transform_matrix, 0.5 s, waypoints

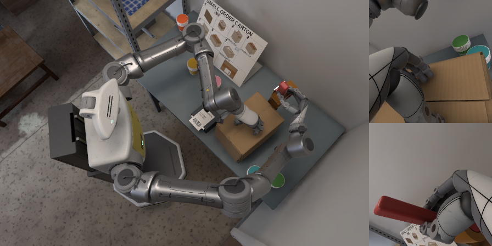R 756 -12 383, -43 90 -2, 90 43 -5, 17, tips 15 30 134, 25 61 134, 8 67 136, -10 72 132. L 603 -84 220, 1 -3 -100, -80 59 -3, 73, tips 11 -6 134, 25 -96 135, 6 -95 135, -11 -96 131. Base. Camera 336 -388 1374, 0 32 -95, 97 -21 -7
right matrix: 0.036 0.902 -0.430 0.756 0.038 0.428 0.903 -0.012 0.999 -0.049 -0.019 0.383; gripper: 0.017; thumb: 0.015 0.030 0.134; index: 0.025 0.061 0.134; middle: 0.008 0.067 0.136; ring: -0.010 0.072 0.132
left matrix: -0.595 -0.803 0.013 0.603 -0.803 0.595 -0.029 -0.084 0.016 -0.028 -0.999 0.220; gripper: 0.073; thumb: 0.011 -0.006 0.134; index: 0.025 -0.096 0.135; middle: 0.006 -0.095 0.135; ring: -0.011 -0.096 0.131
base: 0.000 0.000 0.000

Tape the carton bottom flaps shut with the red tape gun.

right matrix: -0.007 0.901 -0.434 0.745 0.012 0.434 0.901 -0.018 1.000 0.002 -0.014 0.401; gripper: 0.002; thumb: 0.007 0.064 0.120; index: 0.023 0.049 0.130; middle: 0.007 0.057 0.132; ring: -0.011 0.061 0.128
left matrix: -0.595 -0.804 0.013 0.603 -0.804 0.594 -0.031 -0.082 0.017 -0.029 -0.999 0.212; thumb: 0.011 -0.007 0.134; middle: 0.007 -0.097 0.135
